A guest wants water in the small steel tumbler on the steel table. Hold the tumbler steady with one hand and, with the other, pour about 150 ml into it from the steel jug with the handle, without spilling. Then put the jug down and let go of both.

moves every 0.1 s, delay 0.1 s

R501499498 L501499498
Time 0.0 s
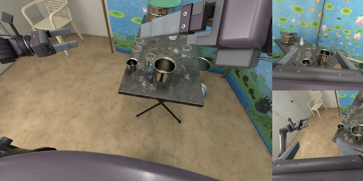C555 R514533303443550565582538543110e618532261 L440568363587507549549491413110e385597262

R501501498 L501501499
R501506499e500507500 L501505499e500505501
R501512499e500514500 L501511498e500512501
R501517499e500519500 L501517498e500518501
R501521499e501523500 L501521499e500520500
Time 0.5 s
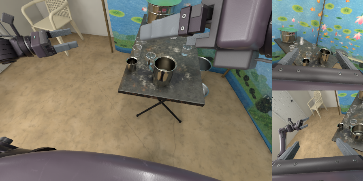C555 R513533303443550565582538543110e618532261 L440568363587507548549491413110e385596262

R501524498e501525500 L501524499e500521499
R501524498e501524500 L501523499e500521500
R501521498e501522500 L500520498e500520501
R501520498e500521500 L500519498e500519501
R501518498e500520500 L501518499e500519501
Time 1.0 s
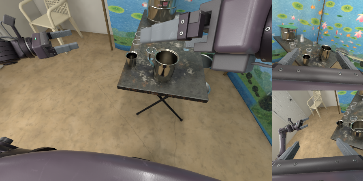C555 R514535303443550565582538543110e618532261 L440570363587507548549491413110e385596261

R501518499e500520500 L501518499e500519501
R501518499e500520500 L501517499e499519501
R501520498e500522500 L501519499e499520501
R501521498e500523501 L501521498e500521501
R501520499e500522501 L501520498e500521501
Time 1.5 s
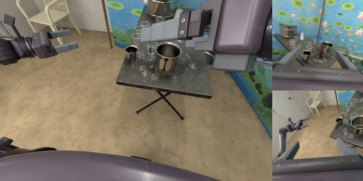C555 R514534303443550565582538543110e618533261 L440569363587507549549491413110e385597261

R500520499e500521500 L501519499e500520501
R500520498e500521500 L500519499e500520501
R501519498e500521500 L500519499e500520501
R501518498e500521501 L501517499e499519501
R501514499e499518501 L501513499e499518503
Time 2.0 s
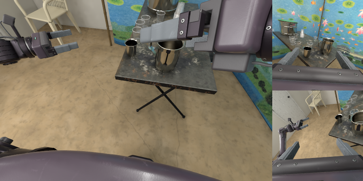C555 R514534303443550565582538543110e618532261 L440569363587507549549491413110e386596261

R501508499e499512501 L501508498e499512503
hold
hold
hold
hold
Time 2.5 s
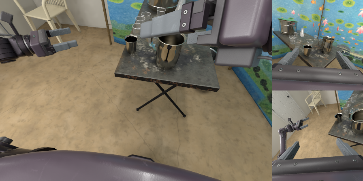C555 R514533303443550565582538543110e617532261 L440568363587507548549491413110e385597262

R501501499500500500490 L502500500500500500460
R503503500e503500492 L504500501500499501460
R507508502501500498500e509502485 L511501504498498503460
R512513504501499496500e511504480 L521503507495497505500
R517520508501499495500e512509477 L531505512493496508500
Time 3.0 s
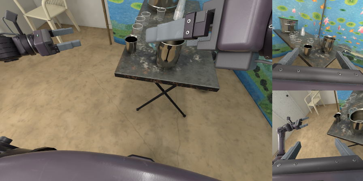C555 R515535304444550566583537543100e619533258 L442568364586509550550491414110e385597263

R520525511501499494500e512515480 L538506516492495510460
R523528512500499494500e509522487 L542508519491493510460
R524529513500500493500e506530500 L543508519490493510465
R523530513501500493500e502536507 L541508518490493511500e506480541
R522529512501499493500e503531499 L539507518491493511500e520490548
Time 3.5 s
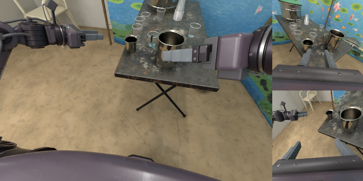C555 R527550311450557565586525544100e624543250 L464573374576535555562487422032e383587276

R523529512501499492500e507516482 L542507518491493511500e531493553
R524530513501500492500e508507475 L545507518490493511500
R524530512501500493500 L544507517490494511500e540478552
R523530513501499493500 L543507517490494511500e537467546
R520529514501499493500 L541507516491493511500e537461540
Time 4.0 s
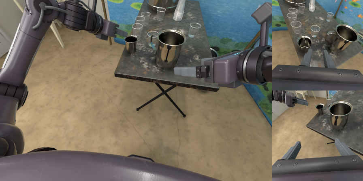C555 R539567318457563565588512546100e627552241 L488578384560559554573488433032e400579303

R516528515501500493500 L540509515492494511500e539460534
R511527516501500494500 L538512513492495509500e539464527
R506525517501499495500 L534514511493495508500e540469521
R503520513501499496500 L525512507495496506500e530479513
R501512507500500498500e497508508 L515507503498498503500e519488506
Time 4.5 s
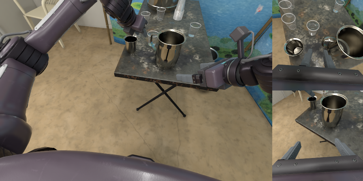C555 R546582327464566565588501547100e627557239 L508584392542576550582493443032e420559320

R499504502 L506502500499499501500e509494503
R498501500500500499500 Le504497501
L500499499
hold
hold
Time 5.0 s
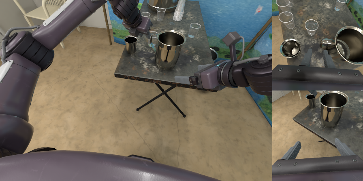C555 R546585329465567565588500547100e627559241 L511586393539578549583493444032e425556321

hold
R499498498
R499497498 L499498498
hold
R499499499
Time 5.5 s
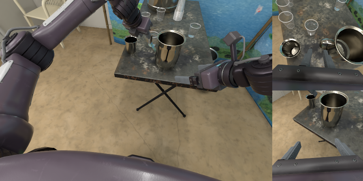C555 R546585329465567565588500547100e627559241 L511586392539578549583493444032e425556321

hold
hold
L501500499
L503502500
L508507504
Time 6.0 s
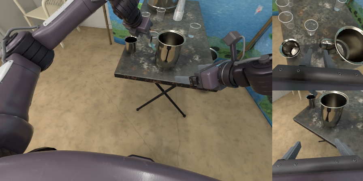C555 R546585329465567565588500547100e627559241 L512586393539578549583493444032e425556321

L513512508500501500500
L513515510
L511516509
L509515509
L507513508
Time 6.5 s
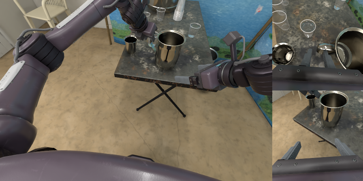C555 R546585329465567565588500547100e626559241 L518593397540578548582493444032e431558322

L505511506
L504508505
L502505503
L501503501
L500501500
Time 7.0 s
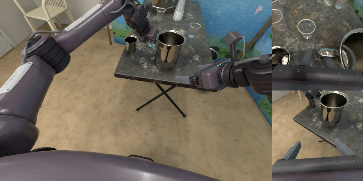C555 R546585329465567565588500547100e626559241 L521599401540578548582493444032e435559323

hold
hold
L499499499500500500468
hold
hold
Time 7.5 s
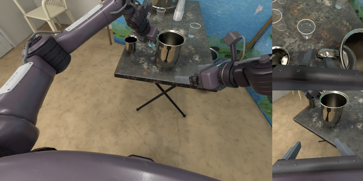C555 R546585329465567565588500547100e626559241 L521599401540578548582493444032e436559323

hold
hold
hold
hold
hold
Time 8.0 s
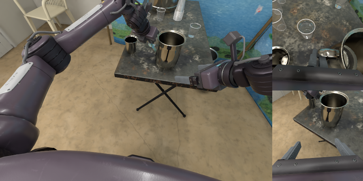C555 R546585329465567565588500547100e627559241 L521599401540578548582493443005e435560323

hold
L499497500
L499493500500499499500
L498488500
L498482500500499498500
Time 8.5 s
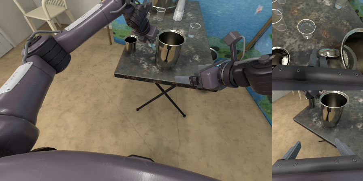C555 R546585329465567565588500547100e626559241 L521599401540578548582493443005e435559323

L499479499499500496500
L498480498498500494500
L498486498
L499492498498499496500
hold
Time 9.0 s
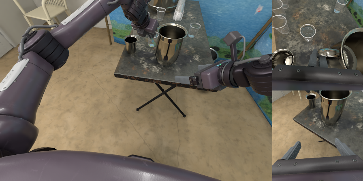C555 R546585329465567565588500547100e627559240 L520592401540578549582492444005e435556323

L500496498498500496500
hold
hold
hold
hold
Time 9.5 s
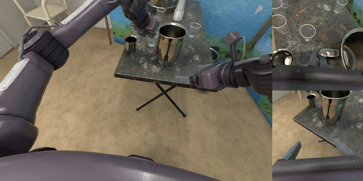C555 R546585328465567565588500547100e626559240 L520592401541578548583491444005e436556323

hold
hold
hold
L499496497
L498495497
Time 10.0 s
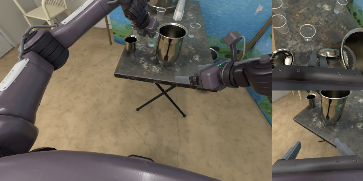C555 R546585328465567565588500547100e626559240 L520592401541578548583491444005e436556323

L496492498
L493487499499499497500
L488480499
L483474499499498497500
L478467500499497497500
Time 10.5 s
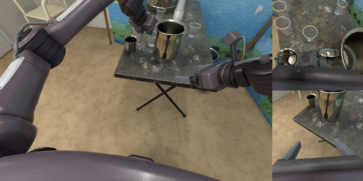C555 R546585328465567565588500547100e626559240 L516586401540577549583491445005e434554323

L474466501499497497500
L471469503499497497500
L468475505499497497500e487486497
R498499500 L462482508499497497500e482484495
R496499503501500500500 L456486510500496497500e478485494
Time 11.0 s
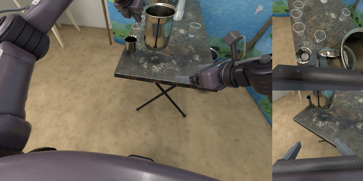C555 R546584329465567565588500547100e626559240 L501571404538577550586490449005e428546321

R491501509502500501500 L452489512500496498500
R485503517503500501500 L451492512499496498500
R479504527503500502500 L452494512499496497500
R474505534504500503500 L454495512500497497500
R470506539506500503500 L454494512500497497500
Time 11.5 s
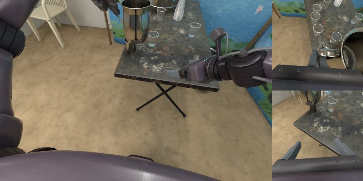C555 R539586339463563568588500548100e624563250 L476568412534577553589491456005e416541317

R468506542506501503500 L455492512500496498500
R467506543506501503500 L460491511500496500500
R467506543506500503500 L467491511501497502500
R469506542506500503500 L474489511502497504500
R470506540506500503500 L478487512503496506500
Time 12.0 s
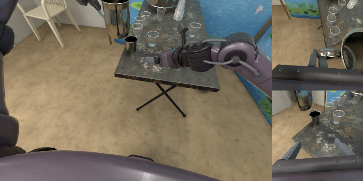C555 R523590361461555573588500547100e611572269 L455566420528578556592496460005e413538315

R472506538506500503500 L482486512504496508500
R473507538506500503500 L486486511504496508500
R475511538504500503500 L489487508503497507500
R477514537503501502500 L492489505502498505500
R480514534 L495491503502498503500
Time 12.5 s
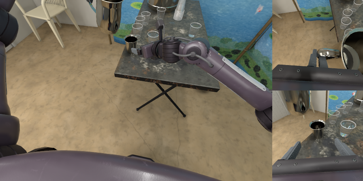C555 R507595383458547578588500547100e596577281 L445561428510577563593516467005e419532316

R484514528 L497493500501498501500
R490510520
R495504511 L501495496500500498500
R499500504
hold
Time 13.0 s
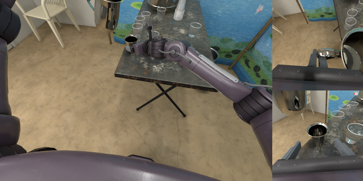C555 R500602397459545579589500547100e584578288 L443559430504576565593522469005e422531316

hold
L502497496500500498500
hold
R502499498 L501497496
hold
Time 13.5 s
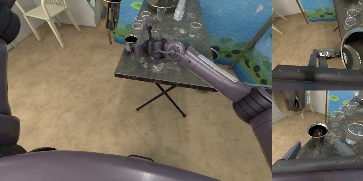C555 R499602398458545579588500547100e583578288 L443559430504575566593522469005e421531316

hold
R501498498
hold
hold
R501500499
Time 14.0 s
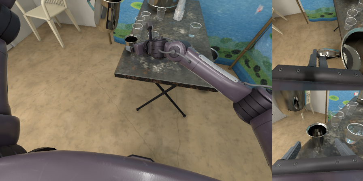C555 R500602397458545579589500547100e584578288 L443560430504575565593522469005e421531316

R500503501500500500488
R497509506
R494514513500499500500
R491514517
R490512517
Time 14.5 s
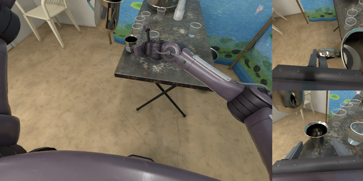C555 R498608402458546578588500547088e580578290 L443559430504575565593522469005e421531316

R490511517
R491509517
R492507514
R495505509
R497503505
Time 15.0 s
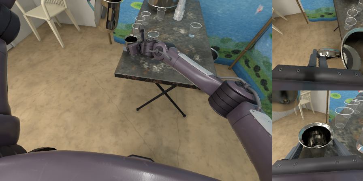C555 R493613411458546578588500548088e567577294 L443560429504575565593522469005e422531316

R499500502
R500499500
hold
hold
R501498498500500500469
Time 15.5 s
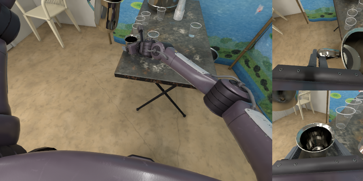C555 R492615414458545578588500547088e563576295 L443559429504575566593522469005e421531316

hold
hold
hold
hold
hold
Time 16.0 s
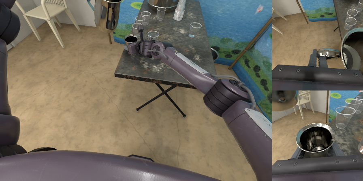C555 R492615414458546578588500547065e563576295 L443559429504575565593522469005e422531316

hold
hold
R501498497501500500493
hold
R501498498
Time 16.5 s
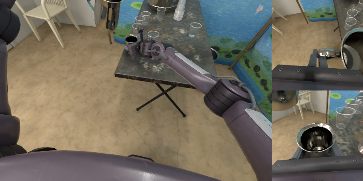C555 R492615414458545579588499547062e563576295 L443560429504575565593522469005e422531316

hold
L502498496501500499500
L502499496501500500500
L503501496501501502500
L504502496502501504500
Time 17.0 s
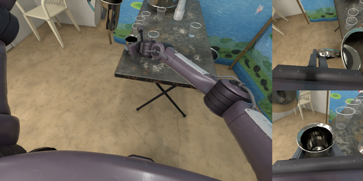C555 R492615414458545579588500547062e563576295 L443560429502575567592525470005e420532316

L506505495503500506500
L507507494503500508500
L507508494503500509500
L507508495503501510500
L508507495504501510500
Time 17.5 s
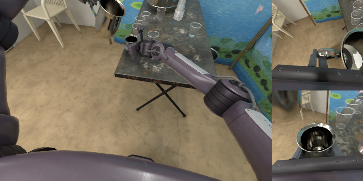C555 R492615414458545579588500547062e563576295 L446565428489569571586543472005e417535316

L509506495504500510500
L510504494503500509500
L511502494503500508500
L510500494503500508500
L510500494503500508500
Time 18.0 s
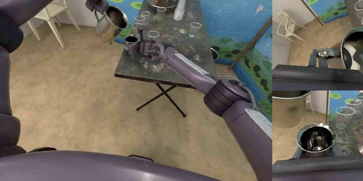C555 R492615414458545579588500547062e563576295 L450570427475560576575562475005e418537317

L510499494503500508500
L510498495502500507500
L508497495502500505500
L507497495502500504500
L504498496501500503500
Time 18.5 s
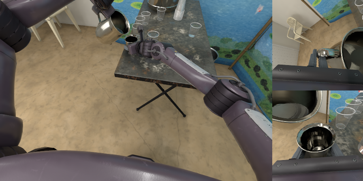C555 R492615414458545579588500547062e563576295 L454571426467552579565573479005e422537318

L503498497501500502500
L502497497501500501500
hold
L501496497
hold
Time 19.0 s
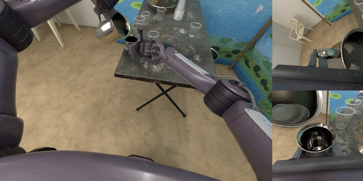C555 R492615414458545579588500547062e563576295 L455571425465550579562576479005e424537318

hold
L501496497501500500500
hold
hold
hold
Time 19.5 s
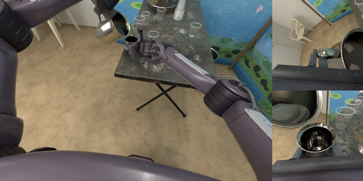C555 R492615414458545579588500547062e563576295 L455571425465550580562576480005e423537318

hold
hold
L502496497500500500500
L502496497501500501500
L504495497501500502500
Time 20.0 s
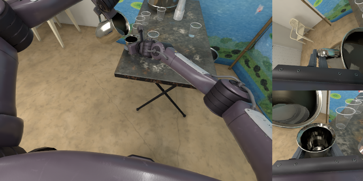C555 R492615414458545579588500547062e563576295 L456571425465550579561576479005e424537318

L504494497501500503500
L505493497501500504500
L505494496501499504500
L505495496501499503500
L505495496501500503500
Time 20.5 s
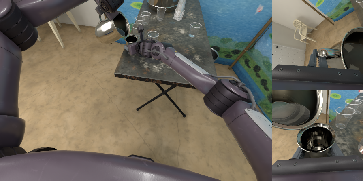C555 R492615414458545579588500547062e563576295 L457570425461546580556581481005e427536319

L504494496501500504500
L505494496502500504500
L505494496502500503500
L505494497501500503500
L504494497501500503500
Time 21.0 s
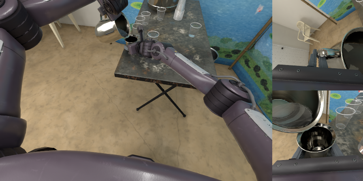C555 R492615414458545579588500547062e563576295 L459569424458541581550585483005e429536320

L503494496501500503500
L503495496501500502500
L503495497
L502496497501500501500
L502495497501500502500
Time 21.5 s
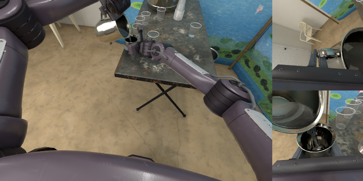C555 R492615414458545579588500547062e563576295 L460568424456539581547587483005e431535320

hold
L502496497501500501500
L502496497501500501500
L502496497501500501500
L502496497
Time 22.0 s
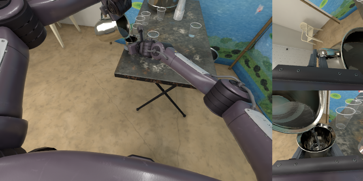C555 R492615414458545579588500547062e563576295 L461567423455537581545588484005e432535320

L502496497501500501500
L502495497501500502500
L502495497
L503496497501500501500
L503496497501500501500
